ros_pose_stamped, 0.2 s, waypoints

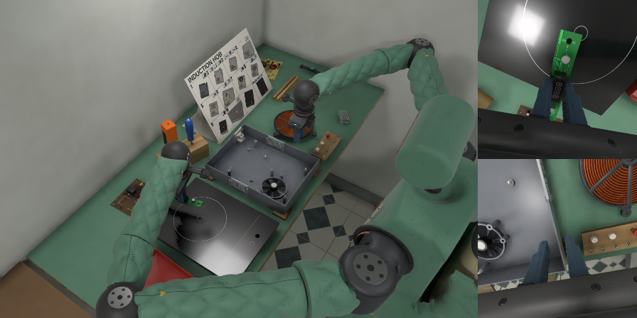R 562 -232 128, 1 0 -100, 11 -99 0, 23. L 706 236 108, 0 0 -100, -36 93 0, 15. Base. Camera 1 787 1289, 42 -51 -75, -76 -64 0
right_pose: {position: {x: 0.5618, y: -0.2317, z: 0.1278}, orientation: {x: -0.999, y: -0.055, z: -0.003, w: 0.002}}
right_gripper: {position: 0.0230}
left_pose: {position: {x: 0.7060, y: 0.2364, z: 0.1078}, orientation: {x: -0.185, y: 0.983, z: 0.001, w: 0.002}}
left_gripper: {position: 0.0150}
base: {forward: 0.0000, left: 0.0000, turn_left: 0.000}

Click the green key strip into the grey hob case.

right_pose: {position: {x: 0.5465, y: -0.2955, z: 0.1215}, orientation: {x: -0.999, y: -0.055, z: 0.001, w: 0.000}}
right_gripper: {position: 0.0270}
left_pose: {position: {x: 0.6667, y: 0.1825, z: 0.1147}, orientation: {x: -0.003, y: 1.000, z: -0.001, w: -0.002}}
left_gripper: {position: 0.0003}
base: {forward: 0.0000, left: -0.0001, turn_left: 0.000}
